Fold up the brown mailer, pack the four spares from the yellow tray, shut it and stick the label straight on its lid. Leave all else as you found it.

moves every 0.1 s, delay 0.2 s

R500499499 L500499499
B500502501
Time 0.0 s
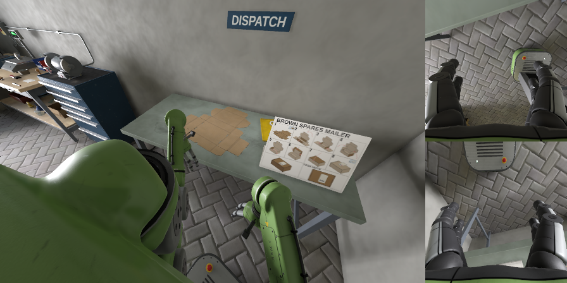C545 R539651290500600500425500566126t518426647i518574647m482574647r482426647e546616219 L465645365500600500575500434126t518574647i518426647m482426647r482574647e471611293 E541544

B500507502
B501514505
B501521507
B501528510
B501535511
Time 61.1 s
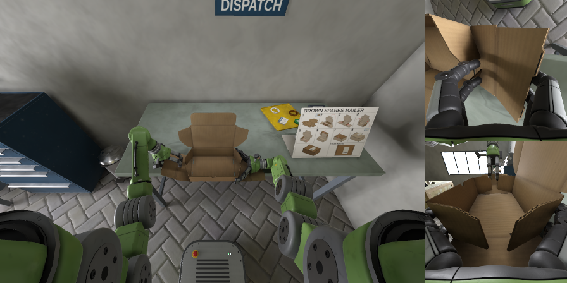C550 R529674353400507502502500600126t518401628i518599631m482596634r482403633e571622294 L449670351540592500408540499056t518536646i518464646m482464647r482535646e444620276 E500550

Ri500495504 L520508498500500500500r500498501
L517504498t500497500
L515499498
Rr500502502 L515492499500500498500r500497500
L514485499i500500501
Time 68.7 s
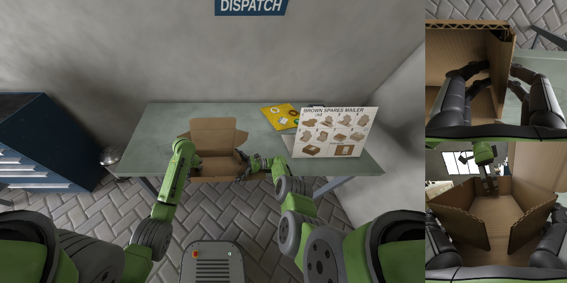C550 R529674353400507501501500600126t518404630i518594634m482594635r482405633e570622295 L474675349503598521400503498020t518518645i518482645m482485643r482519644e456628262 E500550

L495500498500503488500i500520490m500520489r500478490
L497499499500503487500t500492497i500515493
L498498499500503487500t500492496i500514493m500517490r500480491
L498498499501502489500t500491496i500515492m500518489
L499498499501501494500i500517491m500520488r500479491
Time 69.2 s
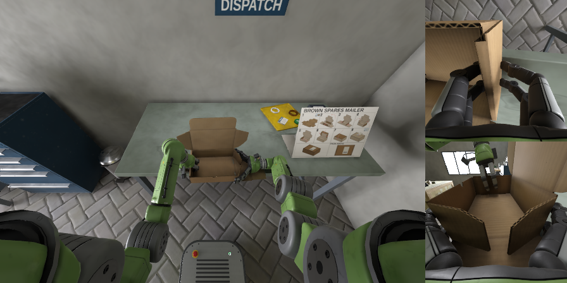C550 R529674352400507501501500600126t518404630i518594634m482593635r482404633e571621294 L473675349520596521402520502005t518513643i518492642m482492641r482513642e454629260 E500550

Lt500491496i500519489m500522486r500478490
L500499499500501499500t500490496i500520489m500523485r500477489
Lt500489495i500521488m500524484r500476488
Lm500525483
L500499498500500501500t500493497i500515492m500517490r500484493
L500499495499498507500t500498499i500504498m500504498r500496499
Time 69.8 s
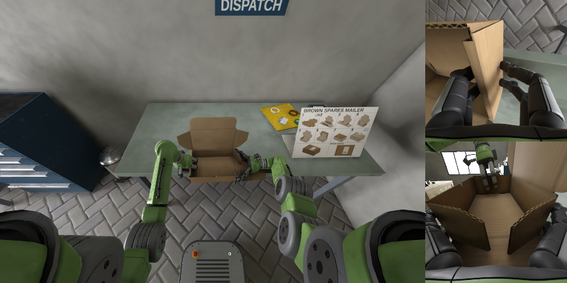C550 R529674352400507502502500600126t518404630i518594634m482593635r482404633e571621294 L473675349530593521405530504004t518512642i518491643m482491642r482512642e452629260 E500550

L501499494499496513500t500501500i500499500m500499500r500501500
L504497496499495516500t500501500i500498500m500498500r500501500
Rt500503502i500495503m500496502r500507504 L506490498499496514500t500502500i500498500m500498500r500502500
L503475500496499505500t500502500i500498500m500498500r500501500
L498464501493501492500t500508501i500489501m500490502r500507501
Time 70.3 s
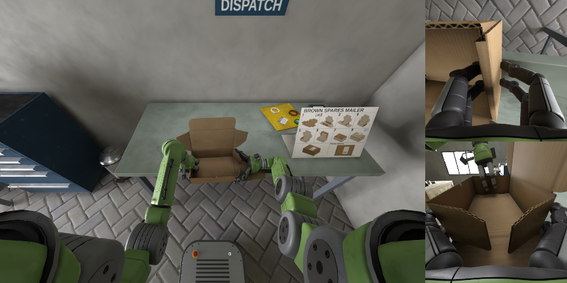C550 R529674352400507501501500600126t518404630i518594635m482593635r482404633e571621295 L473675348514597521401514499008t518514643i518489643m482490642r482515643e454628259 E500550

Ri500494503r500506504 L496458503491502479500t500517503i500482503m500482504r500516503
Rt500502502i500493504m500496503r500507505 L496459505491503469500t500517503i500482503m500482504r500519503
Rt500503502i500493504m500494503r500509505 L497464506492503462500t500510502i500487502m500486502r500513502
Rm500494503 L500471506493502459500i500493501m500492501r500504501
Rr500508505 L507482503497502458500
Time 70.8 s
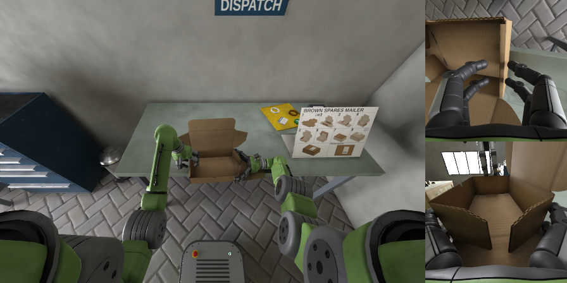C550 R529674352400507502502500600126t518406632i518591636m482591636r482407634e570622294 L474658349533594509406533498039t518530646i518474646m482475645r482529645e452619268 E500550

L512494501500501462500
L508507499501500477500i500499500
L502515499
L501519498
L500518498
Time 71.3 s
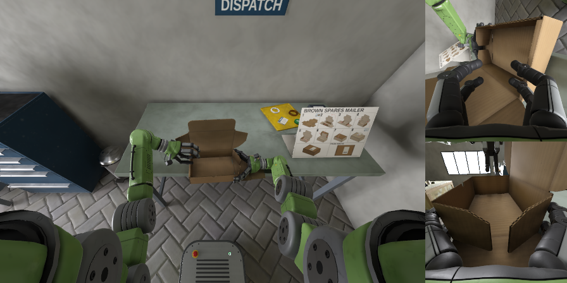C550 R529674352400507502502500600126t518409634i518590637m482590637r482408635e571622294 L479650350581558503442581497049t518533646i518468647m482468646r482533646e445617273 E500550

L500513498r500504501
L502511498t500504501r500509502
Lr500513502
Lt500508501r500515502
Lt500509502r500517503
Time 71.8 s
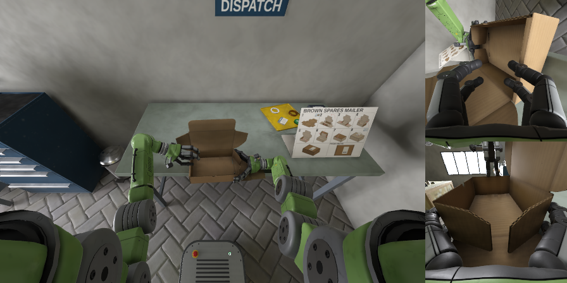C550 R530674353400507502502500600126t518409634i518590636m482590636r482408635e571622295 L478655351582557504443582499044t518527645i518467646m482468646r482523645e445619274 E500550

Lt500510502r500519503
R500500500500500500500 L500500500500500500500t500511502r500521502
Lt500512502r500522502
Lr500520501
Lt500508501r500518501
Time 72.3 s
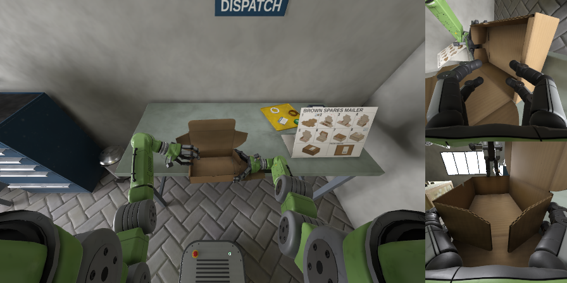C550 R529674353400507502502500600126t518409634i518590637m482590636r482408635e571622295 L478654352581558505442581498049t519532647i518467646m482468646r482529646e445619274 E500550

hold
L499507498r500518500
R499499499 L499513497498501499500t500506500
R499498498500499500500e499502497 L500519496497501498500
Re499502497 L500520496r500519501
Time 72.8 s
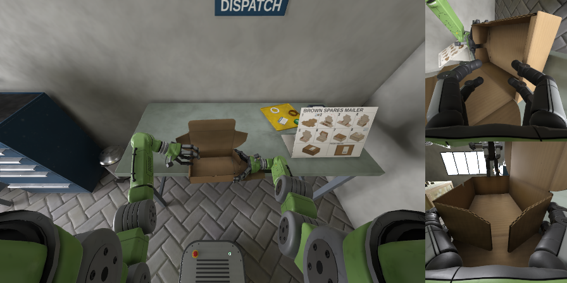C550 R529674353400507502502500600126t518409634i518590637m482590636r482408635e570622295 L478654352582557505443582499051t519534647i518467646m482468646r482532647e444619273 E500550

Lr500522501
Lr500526502
L502516496497501498500t500513502r500528502
Lt500514502r500530502
Lt500515502r500531502
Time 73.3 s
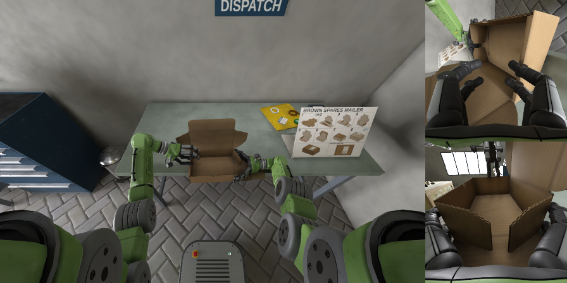C550 R529673353400507502502500600126t518409634i518591636m482591636r482409636e570622295 L477655352582557505443582499045t519528646i518467646m482468646r482525645e444619275 E500550

R499500501500500500500 L499501501500500500500t500516501r500532501
Lt499516501r500533501
Lt499514501r500531499
Lt499510501
Lt500508501r500525499
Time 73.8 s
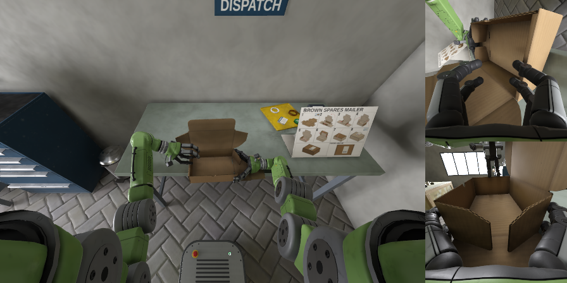C550 R529673353400507503503500600126t518409634i518590637m482590636r482408636e570622294 L478653353582558506442582499053t518536647i518467646m482468646r482535647e444619274 E500550

Lt500501500i500505499m500505499r500505500
L499513497498501499500t500489498i500517497m500516497r500485497
R499500499500499499500 L500521494496501498500t500480495i500527492m500526492r500472491
Re499501499 L501521492496501497500t500483496i500521494m500520494r500477493
L503514493t500496500i500505499m500505499r500496500
Lt500506502i500491503m500491503r500510505
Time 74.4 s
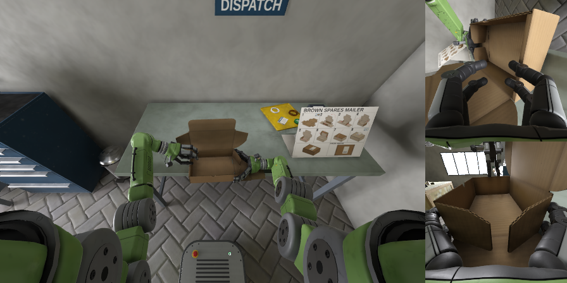C550 R530673352400507502502500600126t518409634i518590636m482590636r482408636e570622293 L477656352582557504443582498027t518524644i518481644m482481644r482519643e444619274 E500550

Lt500511504i500486505m500486505r500516507
L506507495t500512503i500487503m500487503r500517505
Rt500499500i500496503m500497503r500506504 Lt500512503i500489502m500490502r500517505
Rt500496497i500503499m500503499r500499500 Li500492501m500493501r500516504
Rt500492494i500509494m500509494r500493495 Lt500511503i500494501m500495501r500516504
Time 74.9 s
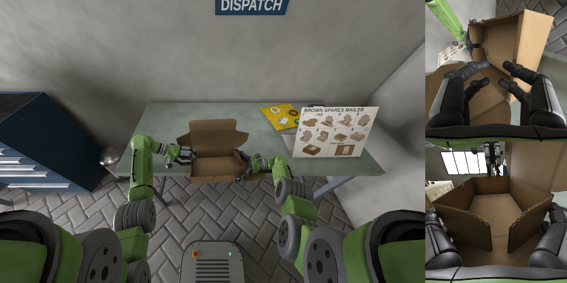C550 R530673352400508502502500600126t518409634i518590636m482590636r482408635e570622293 L477657351583556504444583498024t518519643i518479645m482478645r482513642e444620274 E500550

Rt500491494i500511493m500511493r500491494 Lt500511503m500496501r500516504
Ri500509493m500509493r500491493 Li500497501r500516504
Rt500497498i500505496r500495496 Lt500511503m500498501
Ri500501499m500501499r500498499 Lr500516504
Lm500499500
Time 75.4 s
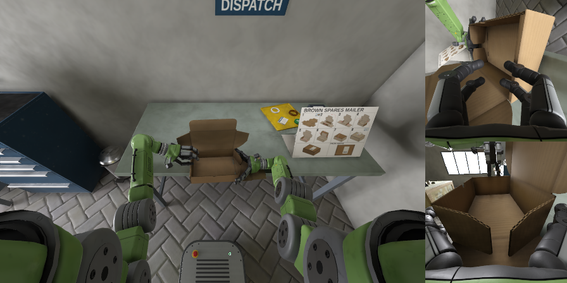C550 R530673352400508502502500600126t518400628i518601630m482601630r482399630e570622293 L477656352583556504444583498034t518521643i518470646m482470646r482515643e444620274 E500550

Lt500511503i500499500m500499500r500516504
hold
R508499500501499497500e502502497 L504504493r500516503
R522499501501499492500e505504492 L505490490t500511503
R531498502501500486500e507503488 L512485489497500508500
R531497501501500481500e504497487 L520490492497499524500r500509502e506494495
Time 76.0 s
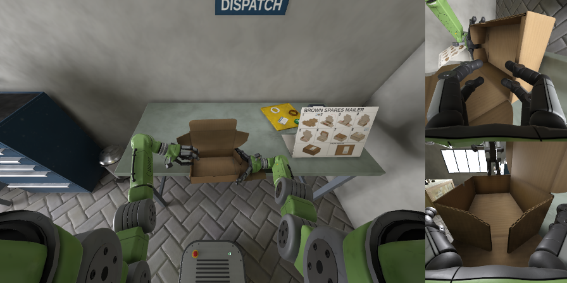C550 R532673352401511501501500600126t518399627i518602629m482603629r482397629e571622293 L478655350583556504444583498039t518524645i518469647m482469646r482519644e444619274 E500550

R528496500502500478500 L525501495498499537500t500502500i500498500m500498500r500504501
R524497500502500476500 L524512496498499540500
R515498500501500484500e497500493 L515510498499500526500e517492504
L505504500500500510500r500501500
R499500500500500499500
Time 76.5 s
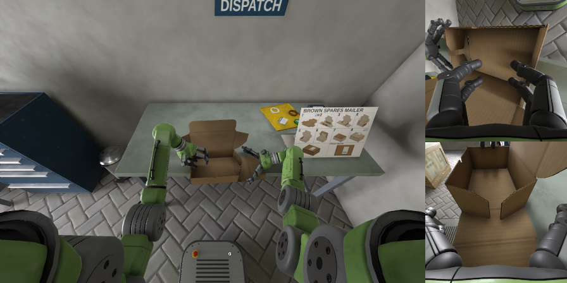C550 R546674353411545502501497600126t518399627i518602629m482603629r482397629e571623286 L487657347546589501411546494049t518532647i518467647m482467646r482532647e452618271 E500550

L498500499
hold
hold
hold
R502499498500500498500 L503497499501500504500
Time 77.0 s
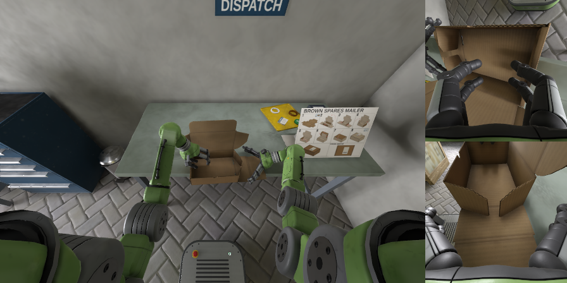C550 R547674353412547502501497600126t518399627i518602629m482603629r482397629e571624284 L487658347543590501410543494050t518533647i518467647m482467646r482533647e454617271 E500550

R505497497502499496500t500503502i500497502m500497502r500504502 L506499500501499510500
R511494493512490495500t500508507i500490506m500490506r500510506 L511515500500499521500
R517492488522481494500t500512510i500487508m500487508r500513508 L513534498498500528500
R520489487527476494500t500511510i500488508m500488508r500512508 L510543498498500525500
R521489485527475494500t500513509i500489507m500489507r500511507 L505542499499500516500
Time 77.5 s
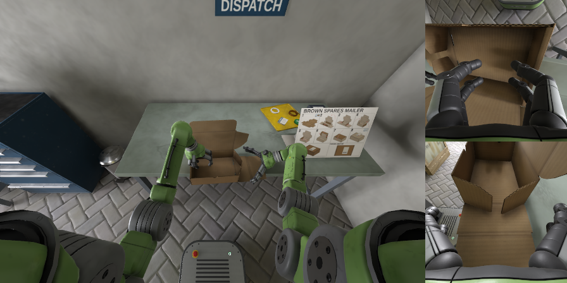C550 R551673351414551500491486599126t518404631i518597632m482597632r482404633e571624284 L490662348523597502403523493050t518533647i518467647m482467646r482533647e458616272 E500550

R520488485527475494500t500513508i500489507m500489507r500511507e504490499 L500535499500500508500
R518489485527475494500t500513508i500487508m500487508r500513508 L498527498501500504500
R518489485527475494500t500509505i500488507m500488507r500512507 L499521498501500502500
R519489484527475494500t500508503i500489505m500489505r500512505 L499518498
R520489485527475494500t500507501i500488502m500488502r500512502 L499518497499500501500
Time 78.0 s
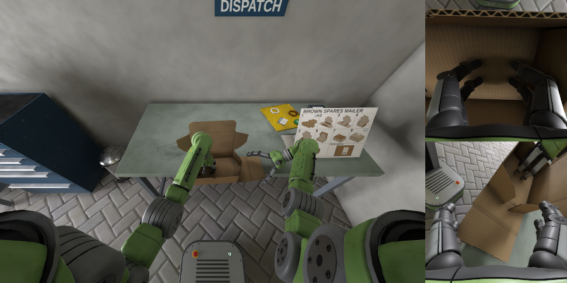C550 R561668344423563492449446567126t518423645i518580643m482580643r482421644e572621282 L491680348501600500400501493050t518533646i518467646m482467646r482532646e464621275 E500550

R519490487526476494500i500489500m500489500r500511500
R519491489526475494500t500504500i500489500m500489500r500511500 Lm500499501r500500501
R518491489525477494500t500504500i500489500m500489500r500511500 Li500499502
R511494493516485496500t500509500i500488500m500488500r500512500
Rt500509500i500488500m500488500r500511500 Lm500498502
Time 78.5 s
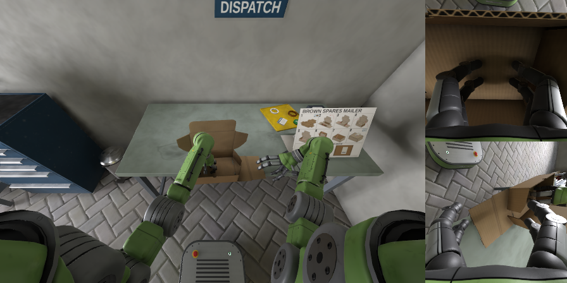C550 R572663338433574494425434508114t518432647i518562647m482562647r482438647e572615278 L491681349500600501400500493050t518534646i518468645m482468646r482534646e464622277 E500550

Rt500509500i500489500m500488500r500511500 Lt500498501i500498503r500499502
Rt500508500i500488500m500488500r500511500 Lm500497502
Rt500508500i500488500m500488500r500511500 Li500497503r500498502
Rt500509500i500489500m500489500r500511500
Rt500510500i500495500m500495500r500505500 Lm500496501
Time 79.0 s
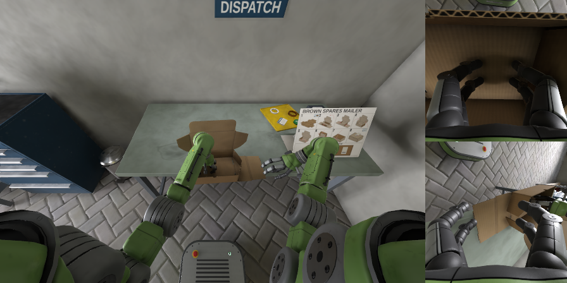C550 R574662336436576496424436495083t518446647i518545647m482544647r482455647e572614275 L492680350500600501400500493050t518534647i518468646m482468646r482534647e464622277 E500550

Rt500510500i500496500m500496500r500505500 Lt501498500i500496502
Rt500510500 Lm500496501
Rt500501500i500497500m500497500 Lt501497500r500498501
Rt500508498i500484497m500485497r500515497 Lm500495501
Rt500504500i500499500m500499500r500501500 Lt500498500i500496502
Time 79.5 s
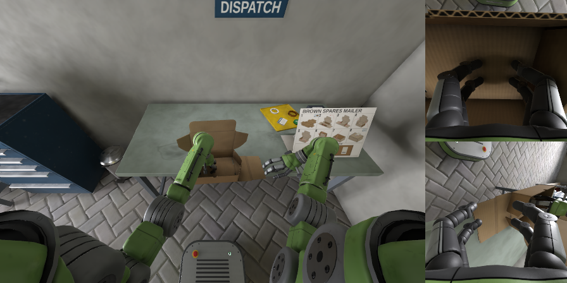C550 R574662336436576496424436495060t518460647i518536647m482536647r482464647e572614275 L492680350500600501400500493049t519533647i518468646m482468647r482533647e464622278 E500550

R497512503500499500500t500509499i500492499m500492499r500509499e499500501 Le499507497
R495527504t500501500i500508501m500507501r500493501e499506502 Li500496502m500495501
R496541504t500499500e500517503 Lt500498499e499507497
R500548503
R493539502500500499500 Li500495502m500495501r500499500
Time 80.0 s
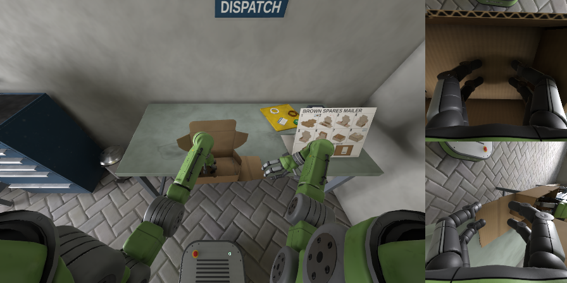C550 R573668337435576495424435494048t518467646i518531646m482530646r482470646e572614276 L492680350500600501400500493049t519533647i518467646m482468647r482533647e465621278 E500550

R480522500i500501500 Lt500501500
R477502500 Lm500494501
R485486500 Lr500498501
R494476502 Lt500502500
R498471502 Lt499503501i500494503m500493501
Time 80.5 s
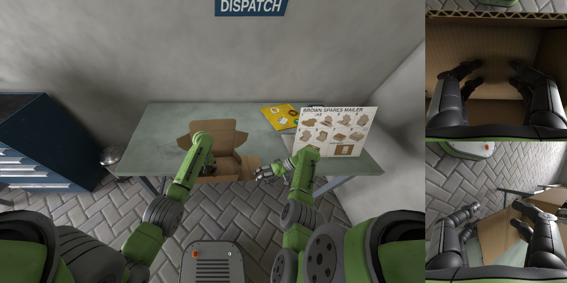C550 R567679336436577495423436494055t518464647i518535646m482535646r482465647e569622274 L492679349501600501400501493047t519531646i518468646m482468646r482534646e464621277 E500550

R496469506
R492469512 Lt499503501
R489478525500499497500 Lt500503501i500493503
R488491536500499492500r500503500 Lt500503501r500498502
R488502538501500488500 L498518497r500497502
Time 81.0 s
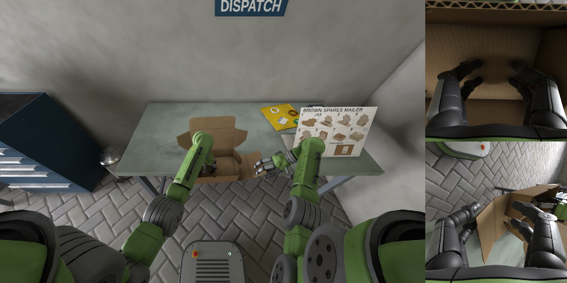C550 R564664339436577495423436494055t518464647i518535646m482535646r482462647e567614274 L492679350501600501400501493048t518532646i518468646m482466646r482534646e464621277 E500550

R488508532502500485500t500502500r500503500 Lt500503501
R487516523502500483500 Li500492503m500496501
R486523516502501482500 Lm500497501r500497501
R482524509501501486500t500502500
R477519503501500492500t500502500r500499500 Li500491502m500498501
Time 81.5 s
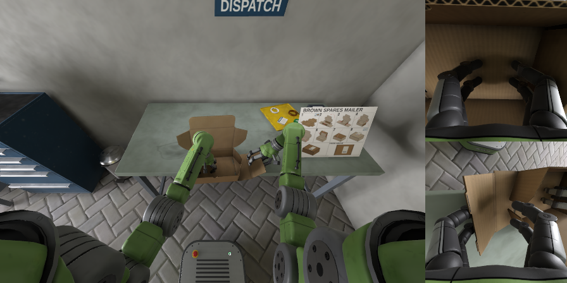C550 R559666353454589496412454493056t519463647i518535646m482535646r482465647e564615283 L491679349500600501400500493049t518533647i518468646m482465647r482534647e464620277 E500550

R477513500t500502500
R480510499t500502500r500501500 Lt500502500m500499501
R483505500
R484499500t500503499r500503500 Li500490502
R483492500499500501500t500503499r500501500 Lm500500501
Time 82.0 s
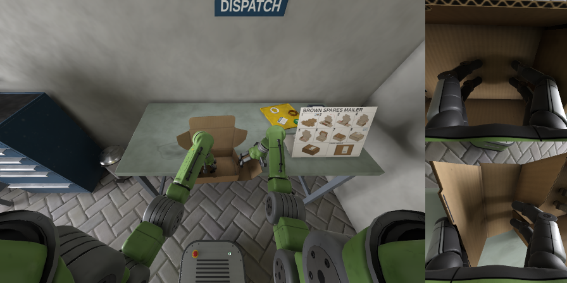C550 R550675355467594498406466492057t519463647i518535646m482535646r482462647e557620282 L491679350500600501400500493049t518533647i518468646m482465647r482534647e464620277 E500550

R481488500499500503500t500507499i500495499m500495499r500507499
R478482500499500511500t500505500i500498500m500498500r500505500 Li500489502r500496500
R475477499498500520500t500501500i500503500m500503500r500501500
R475476499497500526500t500499500r500501500 Lt500501500i500488502m500501500
R476478500497500528500i500505500m500505500r500506500 Lt501500500
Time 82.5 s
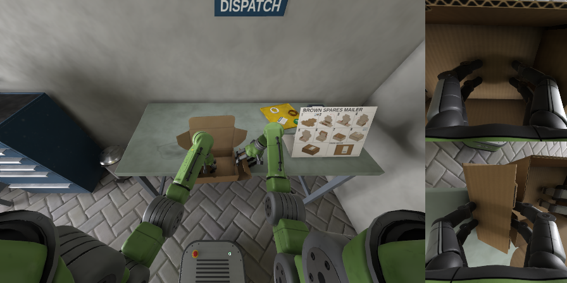C550 R543668355462593497408462493059t519458647i518532646m482532646r482456647e556618281 L491679350500600502400500493049t518534647i518469646m482465647r482534647e464621277 E500550

R484480501497501529500t500498500i500504500m500504500r500502500e512497505 Li500488502r500496501e500504498
R490482501498503533500t500499500 Lt500501500r500496501
R499488500498505538500t500494500i500510500m500511500r500496500 Lm500503500
R507492501498506544500t500489500i500515500m500515500r500489500 Lm500504500
R515497501499507547500t500487500i500516500m500517500r500483500 Lm500505500
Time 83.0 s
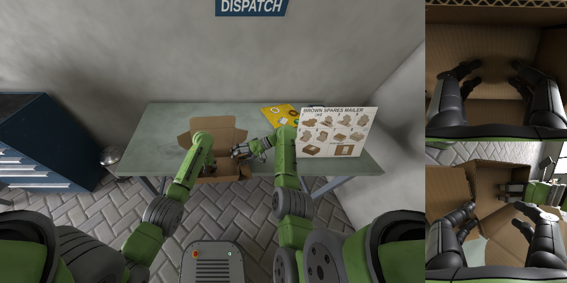C550 R533654354420560496440420497067t519456647i518539646m482538646r482454646e561614283 L492679349501600501400501493050t519533646i518467646m482464647r482533646e465620277 E500550

R521502501501509547500t500495500i500502500m500502500r500493500
R519512500502509537500t500498500i500503500m500503500r500491499 Lt500500501m500506500
R512520500501506523500t500504500i500499500m500499500r500495499 Li500488503
R503522501500501509500i500500501m500500501r500502500 Lm500507500r500497501
R498521502499498500500t500507500i500494500m500494500r500506500
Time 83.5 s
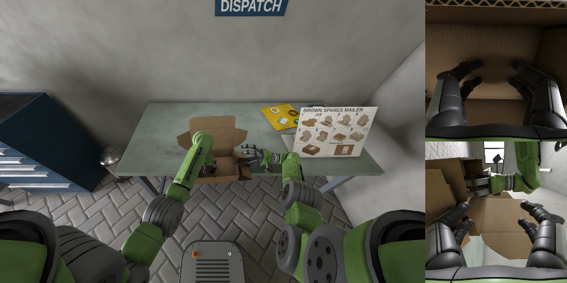C550 R540653354401491508508400499090t519445647i518551647m482552647r482445647e573618289 L491679349500600501400501493050t519534646i518467646m482465647r482533646e464620277 E500550

R494515503499492490500t500509500i500487500m500487500r500512500 Lm500506500r500497501
R489507503500486481500t500513500i500481499m500481499r500516500
R485501503501487473500t500507500i500489500m500489500r500510500 Lm500505500
R484499502501494468500t500495500i500507500m500507500r500495500 Lt500499500
R483498500502498465500r500488499 L498518497499500500500i500487502
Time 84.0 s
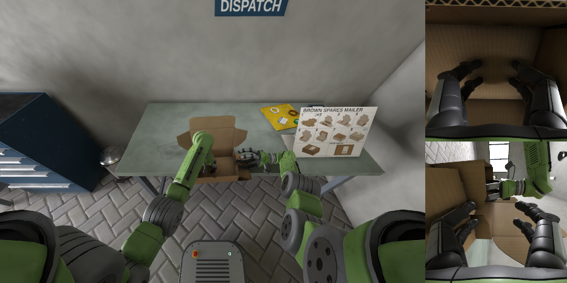C550 R538660354400500498500400500069t519456647i518541647m482541647r482456647e575618297 L491679349500600501400500493050t519534647i518468646m482467647r482533647e464620277 E500550

R483499500502500464500t500490500i500511500m500511500r500487499
R488500501502500474500t500492500r500491499 Lt500499500i500487502
R495501502501500488500t500494499
R500502502500500498500t500495499r500498500
Lm500502499
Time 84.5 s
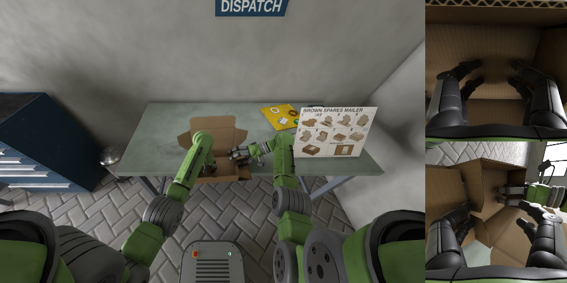C550 R532661353416554493446416496080t519452647i518547647m482548647r482450646e563618285 L492679350500600501400501493050t519533647i518466646m482469647r482532647e465620278 E500550

Rt500499500i500499500m500499500 Lr500499501
R491501504500501495500t500505500i500497500m500496500r500505500 Lm500501500
R478500506500504489500t500506500i500495500m500495500 Lm500498500
R470501509501505485500m500495500r500505500 Lm500497501r500499501
R469503511501505483500t500499500i500495500m500495500r500499500 Lt499500500
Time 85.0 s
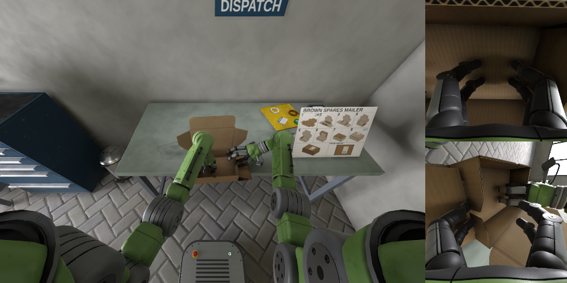C550 R529661354420560495440420496079t519451646i518547647m482546647r482450646e561618284 L491679350500600501400500493050t519533647i518466646m482470646r482532646e464620277 E500550

R473504515500505484500i500495500m500495500 Lm500498500r500500501
R479505517500505487500i500494500m500494500 Li500489503m500497500
R487506517500504489500i500495500m500495500 L500518497
R494505516500503490500i500494500m500494500 Lt500501500r500501501
R499505512500502492500i500495500m500495500
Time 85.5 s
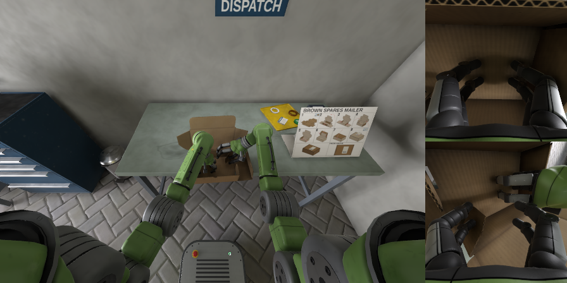C550 R517663359438578501422438502072t519452646i518540647m482540647r482451646e553619283 L492679350500600501400500493050t518532646i518466646m482468646r482532646e465620277 E500550

R501504506500501494500i500494500m500494500 Li500489503
R503497501500500494500i500490500m500495500
R504486497500498492500i500494500m500494500 Lt500500501m500500501r500501502
R509477489500496488500i500491500m500490500
R515474480499494485500i500494500m500494500
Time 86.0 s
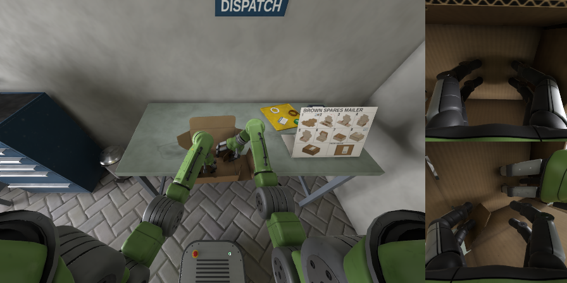C550 R517664363449586502414449504064t519452646i518532647m482532647r482450646e550617286 L492679349501600501400501493050t518533646i518467646m482467646r482533646e465620277 E500550

R522480475499493483500i500494500m500495500
R528489476500493483500i500494500m500494500
R524496483500494487500i500495500 Lt501500500
R514500492499497493500m500495500
R505501499t500506500i500495498m500496498r500507500 Lr500502501
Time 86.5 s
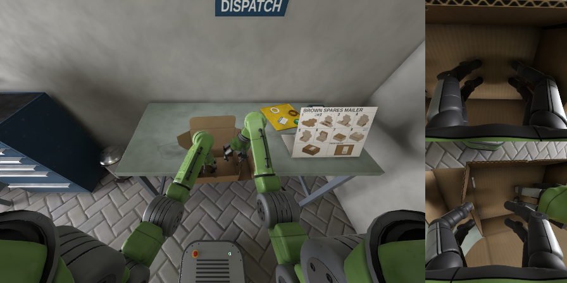C550 R528653352475597500403475495054t519451646i518521647m482522647r482450646e549612280 L492679350501600501400501493050t518533647i518467647m482467647r482532647e465620277 E500550

R501502501499499499500t500502501i500499500m500499500r500501501
Rt500507500m500499500r500506500
Rt500510500r500509500
Rt500512500r500512500 Lm500499500
Rt500512500r500512500
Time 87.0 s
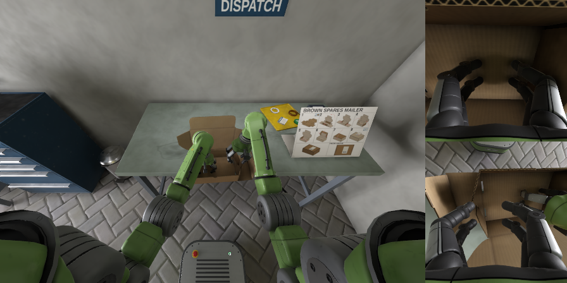C550 R530653350479598499402479492047t519455647i518518646m482518646r482453647e548611278 L492679350501600501400501494050t519533647i518467647m482467647r482533646e465620277 E500550

Rt500512500r500512500 Lr500502502
R501502502t500512500r500512500 Lt499500501
Rt500512500r500512500
Rt500505500r500512500 Lt499500500
Rt500504500r500505500 Lr500503502
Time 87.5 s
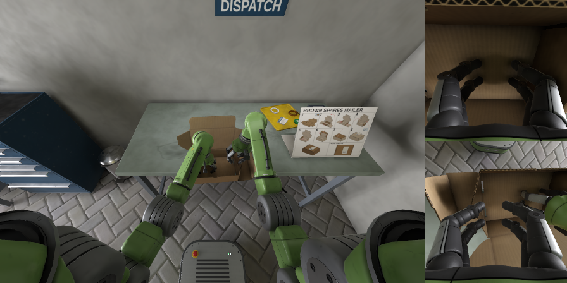C550 R530653351479598499402479492027t519476647i518518647m482518646r482472647e548611278 L492679350501600501400501493050t519533647i518467647m482467647r482532647e465620277 E500550

Rt500501500i500499500
R505502499499500502500t500502499i500497499m500498499r500501499
R519503491499500509500t500499500i500501500m500501500r500499500 Lr500503501
R529507484499500515500t500497500i500503500m500503500 Lm500500499
R523515484499500516500t500491500i500511500m500511500r500492500 Lm500501500r500504501
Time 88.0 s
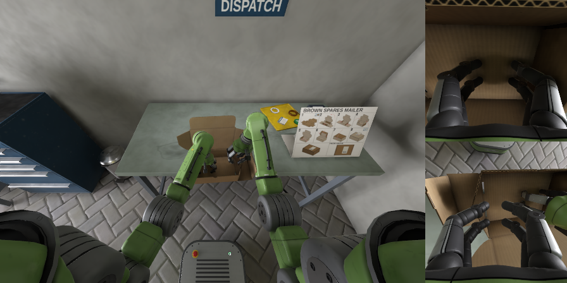C550 R531654350477597498403477492020t519481646i518517646m482517646r482480646e549612278 L492679350501600501400501494050t518533647i518467647m482467647r482532647e465620277 E500550

R511524489498500513500t500487500i500515500m500515500r500488500
R502529496498500510500r500489500 Li500488502m500500501
R496527500499500508500 Lt500499500
R490517501499500507500 Li500487502
R483506500499500506500 Lt501499500r500503502
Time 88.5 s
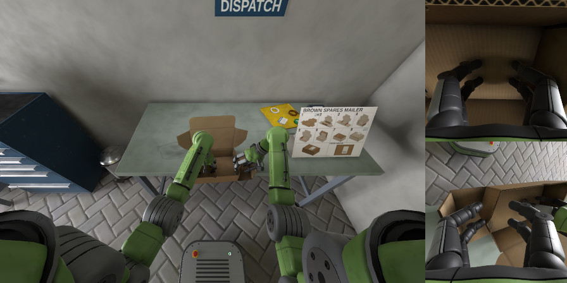C550 R538663343455589496411454493047t519468646i518531647m482531646r482469647e555617271 L492679350501600501400501494050t518533647i518467647m482467647r482533646e464620277 E500550

R475500499500500505500
R469499498500501505500t500501500i500498500m500499500r500502500 Lm500499500
R467500497t500505499i500493499m500493499r500508499
R469501497t500508499i500491498m500491499r500510498
R477502498i500492499
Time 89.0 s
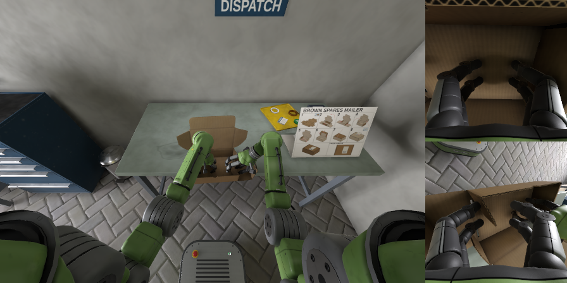C550 R527665342446584496416446494051t519466647i518532647m482533646r482468647e554619269 L492679350501600501400501494050t519533646i518467646m482467647r482533646e464620277 E500550

R486501499t500508499i500492499m500492499r500508499 Li500487503
R494500500500500499500t500498501i500504501m500504501r500495501 Lr500504502
R500496502500500497500t500500501i500502501m500502501r500497502e499500501 Lt500500501
R505483505500500492500e498494506
R513472510501500487500t500504501i500497501m500497501r500503501
